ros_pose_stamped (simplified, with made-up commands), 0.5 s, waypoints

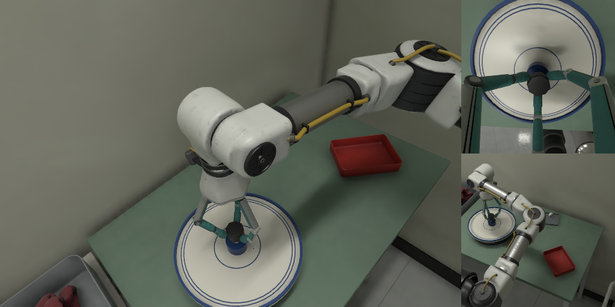R 584 117 117, -1 0 -100, -47 -88 0, 32, tips 0 -22 198, 20 11 199, -20 11 199. Base. Camera 321 304 667, 55 -44 -71, -70 -70 -11
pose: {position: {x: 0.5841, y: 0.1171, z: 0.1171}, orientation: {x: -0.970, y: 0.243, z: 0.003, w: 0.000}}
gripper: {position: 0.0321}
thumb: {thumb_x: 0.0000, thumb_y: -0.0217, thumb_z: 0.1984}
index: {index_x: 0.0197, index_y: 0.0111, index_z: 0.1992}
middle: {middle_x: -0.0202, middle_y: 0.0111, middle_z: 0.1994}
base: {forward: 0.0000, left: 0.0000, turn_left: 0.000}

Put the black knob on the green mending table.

pose: {position: {x: 0.6080, y: 0.0710, z: 0.1376}, orientation: {x: -0.934, y: 0.358, z: 0.001, w: -0.001}}
gripper: {position: 0.0176}
thumb: {thumb_x: 0.0000, thumb_y: -0.0114, thumb_z: 0.1958}
index: {index_x: 0.0046, index_y: 0.0039, index_z: 0.1948}
middle: {middle_x: -0.0032, middle_y: 0.0029, middle_z: 0.1935}
base: {forward: 0.0001, left: 0.0001, turn_left: 0.000}
